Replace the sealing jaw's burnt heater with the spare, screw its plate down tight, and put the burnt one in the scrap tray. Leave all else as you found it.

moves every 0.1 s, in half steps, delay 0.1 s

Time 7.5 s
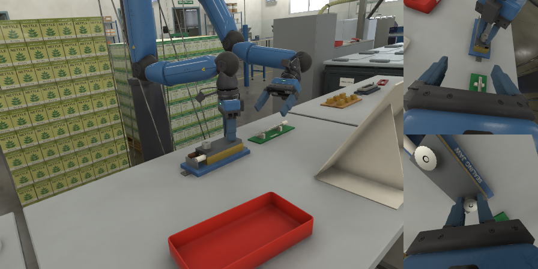C521 R514586457499600500472500596028e445529498 L549571473439559447435500576094e530517559

R506500498502392499500
R506500498502392499500
R504500499502392499500
R504500499502392499500
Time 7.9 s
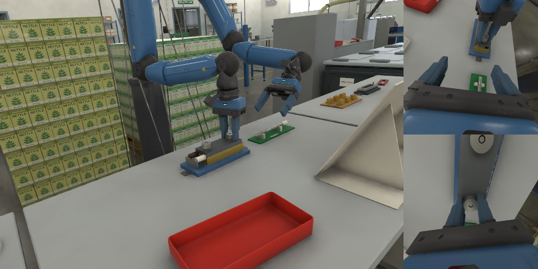C521 R514586457499600500411500546028e445529498 L549571473439559447435500576094e530517559

R504500499500392500500
R503500500500392500500
R503500500500392500500
R503500500500398500511
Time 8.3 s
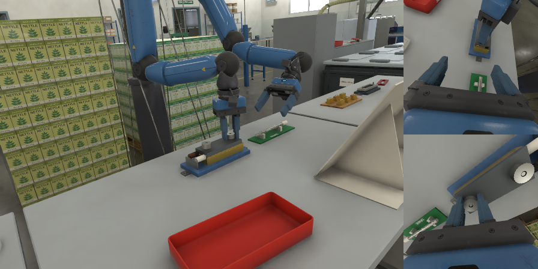C521 R514586457500600500406500467028e445529498 L549571473439559447435500576094e530517559

R503500500500436500500
hold
hold
hold
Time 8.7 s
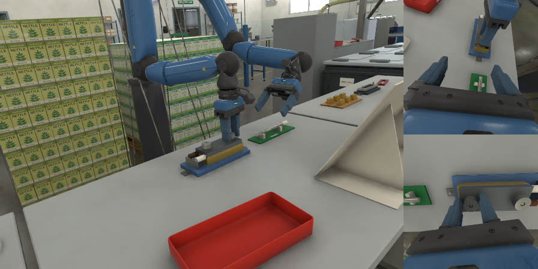C521 R515586457500600500433500426039e446529498 L549571473439559447435500576094e530517559

hold
hold
hold
R498498501
hold
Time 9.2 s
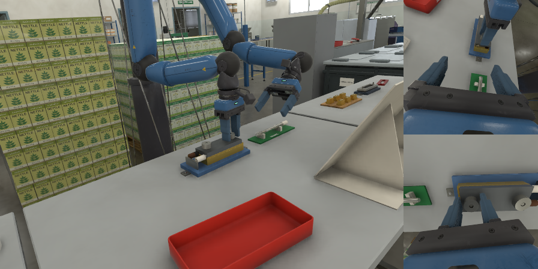C521 R515586457500600500432500426039e446529498 L549571473438559447435500576094e530517559

hold
hold
R497500500500546500500
R497500500500592500500
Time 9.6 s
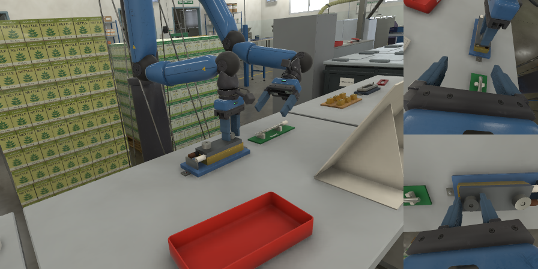C521 R515586457500600500429500430039e445529498 L549571473438559447435500576094e530517559

R498498501500608500500
R500498500500608500500
R500500500500610500500
R498500501500610500500
